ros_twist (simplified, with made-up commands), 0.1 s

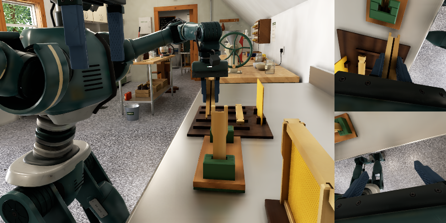R 298 -353 1206, -1 0 -100, -1 -100 0, 110. L 418 174 1032, 1 4 -100, -100 -1 -1, 27. Base. Camera 478 -732 1224, -22 94 -25, 98 21 -4

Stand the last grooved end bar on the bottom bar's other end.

right_twist: {linear: {x: 0.000, y: 0.000, z: 0.000}, angular: {x: 0.00, y: 0.00, z: 0.00}}
right_gripper: {position: 0.110}
left_twist: {linear: {x: 0.034, y: -0.085, z: 0.062}, angular: {x: 0.72, y: 0.01, z: 0.01}}
left_gripper: {position: 0.017}
cmd_vel: {linear: {x: 0.000, y: 0.000}, angular: {z: 0.00}}
